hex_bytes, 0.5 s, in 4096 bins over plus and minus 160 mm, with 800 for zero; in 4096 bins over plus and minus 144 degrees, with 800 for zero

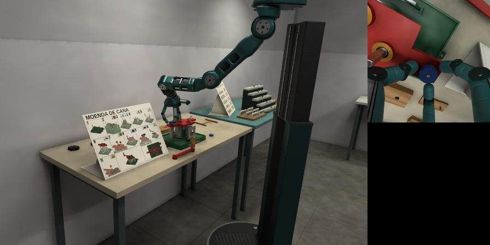R -51 430 1556, 0 100 -1, -64 -1 -77, 39, tips 0 -28 152, 24 14 152, -24 14 152. Base. Camera 576, 1 27 96, 100 -4 0

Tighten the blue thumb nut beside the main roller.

8058087F47FB8014BEBC9800800800800800800800800800800800800
